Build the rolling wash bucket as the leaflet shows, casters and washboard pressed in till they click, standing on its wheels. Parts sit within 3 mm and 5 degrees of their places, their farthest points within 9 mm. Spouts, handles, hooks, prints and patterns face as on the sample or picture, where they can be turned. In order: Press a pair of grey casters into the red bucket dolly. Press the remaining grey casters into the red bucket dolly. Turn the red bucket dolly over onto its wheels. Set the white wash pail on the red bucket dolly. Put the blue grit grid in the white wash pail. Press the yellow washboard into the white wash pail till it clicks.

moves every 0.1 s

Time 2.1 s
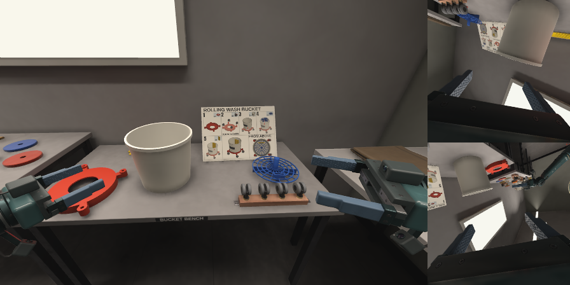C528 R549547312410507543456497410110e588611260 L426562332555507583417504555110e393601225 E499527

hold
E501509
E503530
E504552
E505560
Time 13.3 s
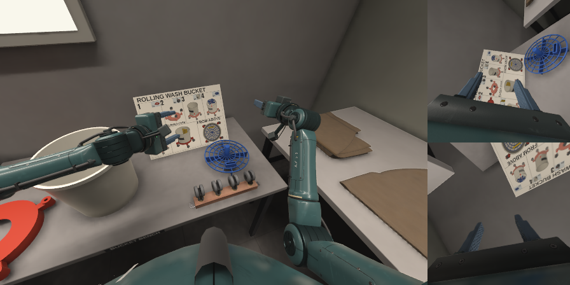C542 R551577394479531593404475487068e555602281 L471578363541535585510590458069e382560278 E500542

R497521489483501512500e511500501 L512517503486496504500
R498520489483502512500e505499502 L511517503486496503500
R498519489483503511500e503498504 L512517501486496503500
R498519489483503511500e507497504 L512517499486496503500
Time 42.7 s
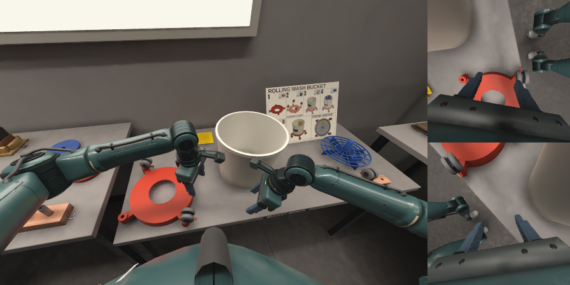C542 R534627321461591511532502595069e618575272 L490616329509600503468506405069e414567303 E500542

R532501502499481500500 L534497479497481497500
R532501502499480500500 L534497480497481497500
R532501502499480500500 L534497480497480497500
R533501502499480500500 L534497479497480496500
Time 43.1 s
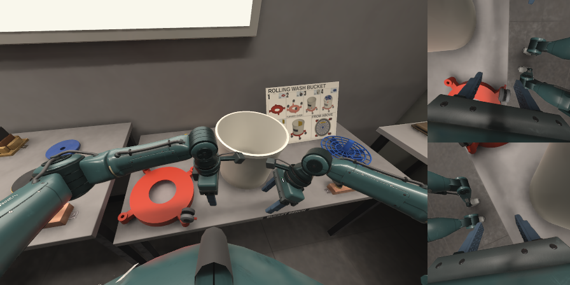C542 R548628322460592499505503600069e622569269 L504615320512599502496503400069e424571304 E500542

R532501503499480500500 L534497479497480496500
R532501503500480500500 L533497480497481497500
R529501502500482501500 L531497482497483497500
R525501502500485501500 L526498485498485497500
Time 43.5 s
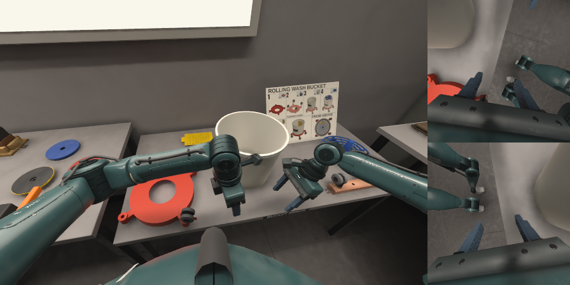C542 R561628323461591487478504597069e624566268 L518613311516599502523498403069e435575305 E500542

R518501501499489501500 L519498489498489498500
R511500501499493501500 L512499493498493499500
R505500501500496500500 L506499496
R502500500 L502500499500499500500
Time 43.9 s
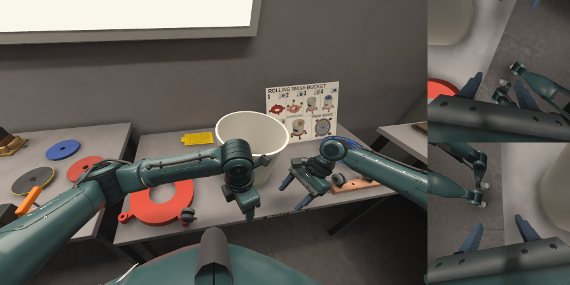C542 R566628323462591482467505594069e624566269 L524613308518598502534495406069e441577304 E500542

L500500500
hold
hold
B501498499
B501495498
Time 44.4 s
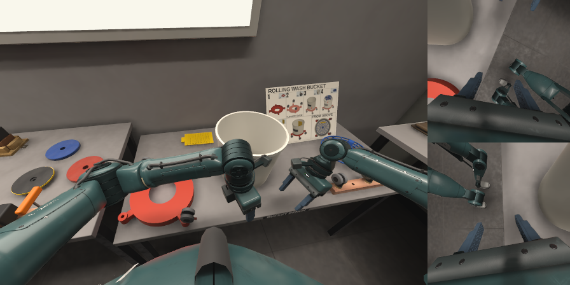C542 R567628323463591482466505594069e624566268 L524613308518598502534496406069e441577304 E500542

B502491497
B503487497
L500500500 B505483495
B506479494
